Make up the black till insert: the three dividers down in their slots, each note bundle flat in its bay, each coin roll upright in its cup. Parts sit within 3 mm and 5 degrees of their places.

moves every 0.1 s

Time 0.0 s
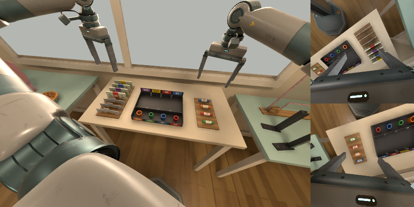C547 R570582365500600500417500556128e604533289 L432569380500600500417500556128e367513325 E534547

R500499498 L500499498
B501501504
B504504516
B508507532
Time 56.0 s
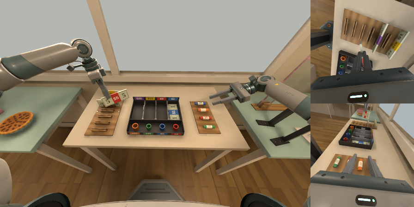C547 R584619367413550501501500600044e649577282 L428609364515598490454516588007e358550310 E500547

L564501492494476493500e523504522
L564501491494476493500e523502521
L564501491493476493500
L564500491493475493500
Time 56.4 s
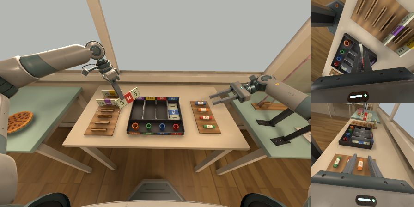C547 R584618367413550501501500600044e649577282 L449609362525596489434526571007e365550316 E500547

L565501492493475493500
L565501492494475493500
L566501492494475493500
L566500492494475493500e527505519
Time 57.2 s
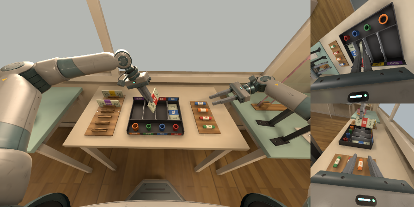C547 R584619367413550501501500600044e649577282 L492611357544590494413544522007e383554329 E500547

L550520494495480494500
L536521495497485496500
L521518497498491497500
L509513498
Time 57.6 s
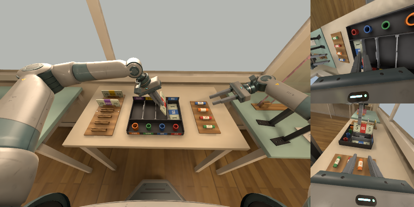C547 R584618367413550501501500600044e649577281 L506617356549587498413549503007e391557333 E500547

L502507499
hold
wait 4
L498499499
hold
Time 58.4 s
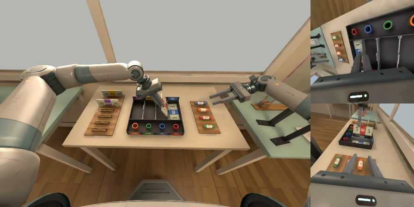C547 R584618367413550501501500600044e649577281 L507620356550587499413550502007e391559333 E500547

hold
L498502498501500500500
L498507498
L498515498
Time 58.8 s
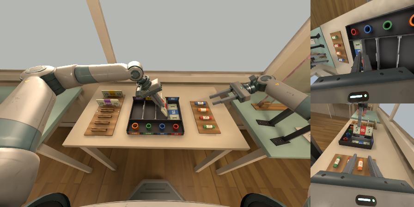C547 R584618367413550501501500600044e649577281 L506620356550587499413550502007e391559333 E500547

L499521499
L500526499
L500527499
L500524499
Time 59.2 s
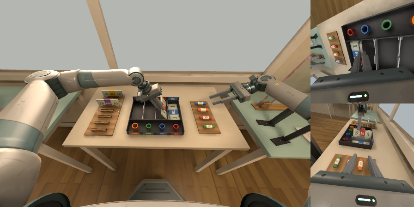C547 R584618367413550501501500600044e649577281 L506628356550587499413550502007e391564333 E500547

L501518499
L501511499
L501507499
hold
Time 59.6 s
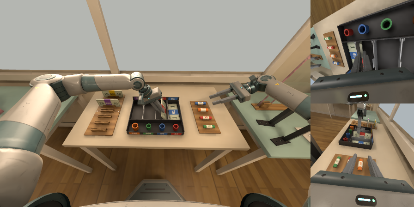C547 R584618367413550501501500600044e649577281 L507633356550587499413550502007e392567332 E500547

hold
hold
hold
L499499499501500500537
hold
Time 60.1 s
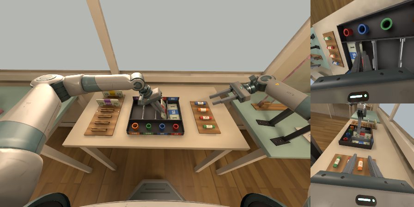C547 R584618367413550501501500600044e649577281 L507634356550587499413550502007e392568333 E500547

hold
hold
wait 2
L499500499500500501500
L499501499500500505500
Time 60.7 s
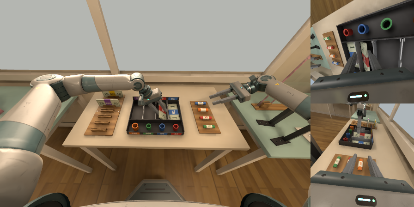C547 R584618367413550501501500600044e649577281 L507634356549587500413549502044e392568333 E500547

L498504499500500510500e518486509
L498506499500500515500
L497508499500500519500
L496509499500500521500
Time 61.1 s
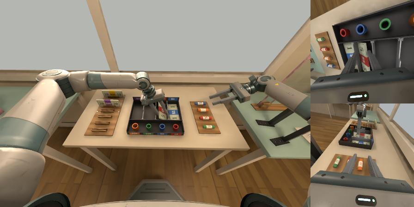C547 R584619367413550501501500600044e649577282 L507636356537593500407537502044e399563336 E500547

L495509499501500521500
L495508499501500521500
L496508499501500520500
L497506499501500517500
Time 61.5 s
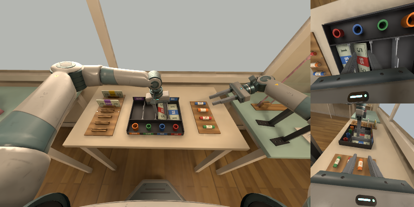C547 R584619367413550501501500600044e649577281 L505640356514599500401514502044e413558340 E500547

L498502499501500512500
L498495499
L498483500500501503500
L497469500500502501500e502479500
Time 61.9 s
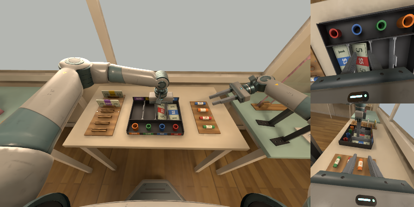C547 R584619367413550501501500600044e648577281 L504639356503600501400503502044e420555341 E500547

L490459504500506500500
L479455509500512500500
L466462515500518500482
L454472521500522500500
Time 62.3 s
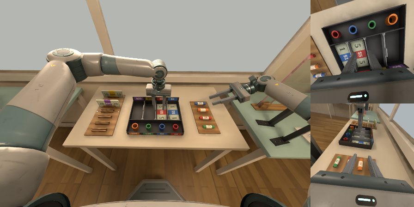C547 R584619367413550501501500600044e648577282 L499626359503600500401503513037e415546340 E500547

L445484524500524500500
L440491526500525501500
L439495527500526501500e459500487
L439497527501526501500e463499487
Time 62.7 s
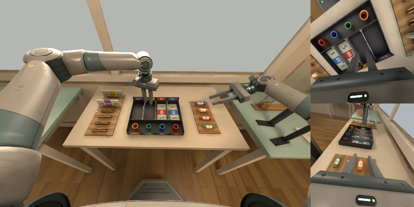C547 R584619367413550501501500600044e649577281 L482622367503600500408503540026e401546336 E500547

L438497528501526501500
L438497527501526501500
L438497528501526501500
L438498527501527501500
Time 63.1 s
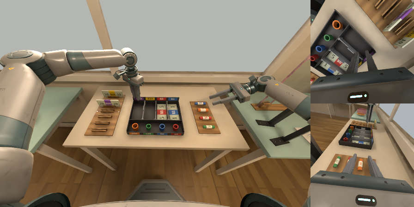C547 R584619367413550501501500600044e649577281 L462621376502600500424502564026e389546332 E500547

L438498528501527501500
L438498527500526501500e478502488
L438497528500526501500
L438497528501526501500
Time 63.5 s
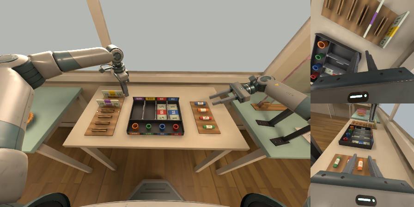C547 R584619367413550501501500600044e649577281 L443621386501600499446502584026e380547327 E500547

L438497528501526501500
L438497527501526501500
L438497527501526501500e493502496
L438498527501527500500e495502497
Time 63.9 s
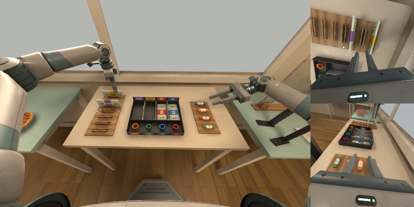C547 R584619367413550501501500600044e649577281 L423620395501600499472501596026e376548324 E500547

L441500526501525501500
L446503524501523501500
L458507518501518501500
L472509511501512501500
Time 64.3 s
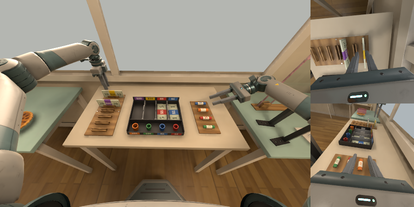C547 R584619367413550501501500600044e649577281 L406621403500600499498501600026e375549324 E500547

L486508505
hold
L498501500
hold
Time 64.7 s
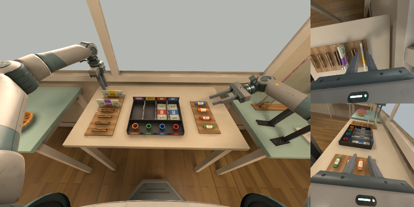C547 R584619367413550501501500600044e649577281 L402623405500600500503500600026e375550324 E500547

hold
L500506499
L502512498
L502520498
L502524498500499499500
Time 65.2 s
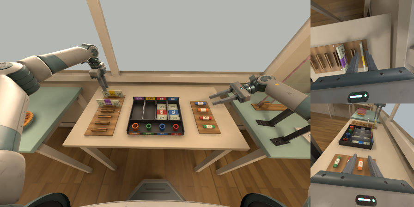C547 R584619367413550501501500600044e649577281 L402626405499600500503500600026e375552324 E500547

L501521498
L501515499
hold
L500503499
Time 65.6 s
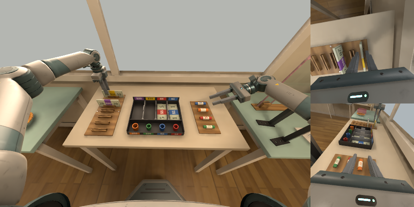C547 R584619367413550501501500600044e649577281 L403632405500600500502500600026e375555324 E500547

hold
L499499499500500500474
hold
hold
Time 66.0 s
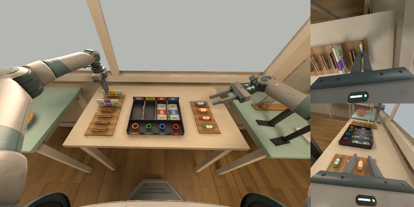C547 R584619367413550501501500600044e649577281 L403633405500600500502500600007e375556324 E500547

hold
L499498499
L499492499
L500484499e502491502
L503472498500496499500e503485502
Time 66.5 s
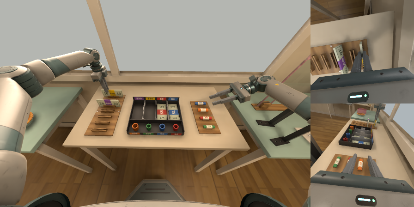C547 R584619367413550501501500600044e649577281 L403630405500600500502500600007e375555324 E500547

L507462497498492498500e507480504
L513455495496486496500
L519452494495481495500
L525456490494478494500
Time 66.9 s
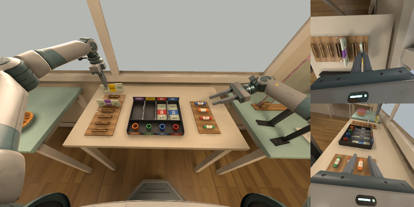C547 R584619367413550501501500600044e649577281 L407616404505600496486504599007e376548325 E500547

L530463485493476494500
L536476478493476493500
L541488472493476493500
L546496468493475493500e493501495
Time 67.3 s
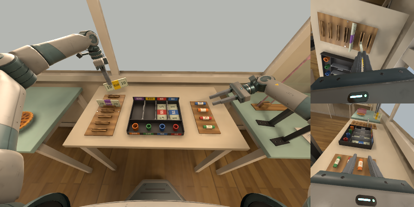C547 R584619367413550501501500600044e649577281 L419609397513599492461513591007e377545324 E500547

L548500466493475493500e493503496
L550501465493475493500e494503497
L550501464493476493500e494505497
L551501465493476492500e493504495
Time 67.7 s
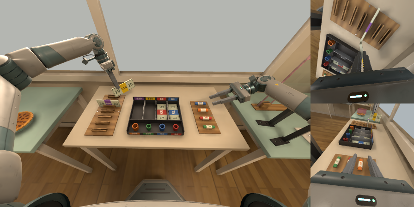C547 R584619367413550501501500600044e649577281 L435609387522597490439522576007e373545322 E500547

L551501465493476492500
L552501465493475492500
L552501465493475492500
L552501465493475493500
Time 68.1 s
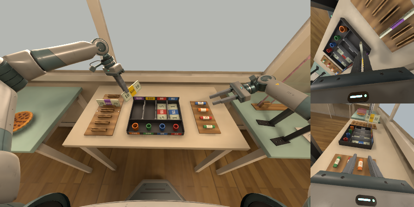C547 R584618367413550501501500600044e649577281 L452609376533594490423533554007e371546321 E500547

L552501465492475493500
L553501466492476493500e502503502
L553502467493476492500e505502504
L553507468493476492500e506504505
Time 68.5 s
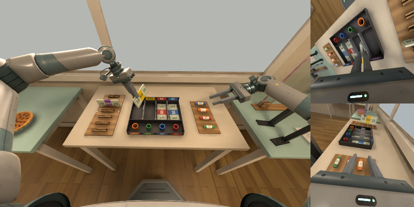C547 R584619367413550501501500600044e649577281 L469611365542591493414542529007e371547321 E500547

L551512470493476493500e509506507
L545517474494478493500e509509507
L536520479495482494500
L523519486497488496500
